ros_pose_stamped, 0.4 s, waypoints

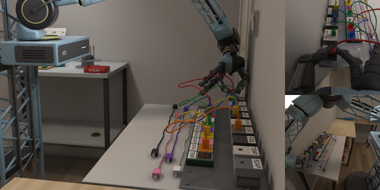R 775 204 91, 6 -75 -66, -100 -1 -8, 12, tips 0 -18 175, 30 122 159, 0 17 178, -30 123 159. Base. Camera 673 -1274 394, -17 96 -22, 98 18 0
pose: {position: {x: 0.7753, y: 0.2040, z: 0.0905}, orientation: {x: 0.635, y: -0.655, z: 0.317, w: 0.262}}
gripper: {position: 0.0121}
thumb: {thumb_x: 0.0000, thumb_y: -0.0184, thumb_z: 0.1753}
index: {index_x: 0.0303, index_y: 0.1223, index_z: 0.1591}
middle: {middle_x: 0.0000, middle_y: 0.0170, middle_z: 0.1777}
ring: {ring_x: -0.0303, ring_y: 0.1226, ring_z: 0.1589}
base: {forward: 0.0000, left: 0.0000, turn_left: 0.000}

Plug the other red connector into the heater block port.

pose: {position: {x: 0.7756, y: 0.2031, z: 0.0844}, orientation: {x: 0.635, y: -0.655, z: 0.317, w: 0.261}}
gripper: {position: 0.0006}
thumb: {thumb_x: 0.0000, thumb_y: 0.0121, thumb_z: 0.1593}
index: {index_x: 0.0303, index_y: 0.1103, index_z: 0.1684}
middle: {middle_x: 0.0000, middle_y: -0.0295, middle_z: 0.1488}
ring: {ring_x: -0.0303, ring_y: 0.1097, ring_z: 0.1689}
